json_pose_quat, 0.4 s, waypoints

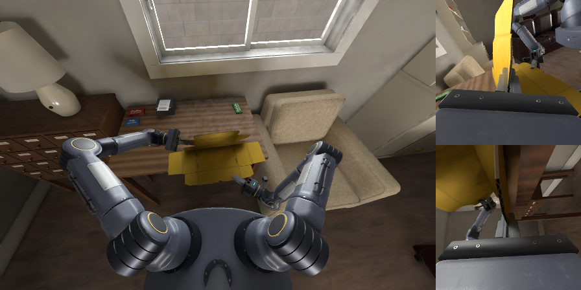R 359 -90 761, 56 83 0, 0 0 -100, 3. L 487 137 906, -15 -99 -2, -90 15 -40, 2. Base. Head 0 54. Camera 43 0 1506, 58 0 -81, 0 -100 0
{"right": {"position": [0.359, -0.090, 0.761], "rotation": [0.676, -0.676, 0.206, -0.207], "gripper": 0.003}, "left": {"position": [0.487, 0.137, 0.906], "rotation": [0.426, 0.344, -0.627, 0.554], "gripper": 0.002}, "base": [0.000, 0.000, 0.000], "head": [-0.001, 0.950]}

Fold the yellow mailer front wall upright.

{"right": {"position": [0.362, -0.088, 0.761], "rotation": [0.675, -0.676, 0.209, -0.208], "gripper": 0.000}, "left": {"position": [0.443, 0.131, 0.869], "rotation": [0.326, 0.249, -0.720, 0.560], "gripper": 0.000}}
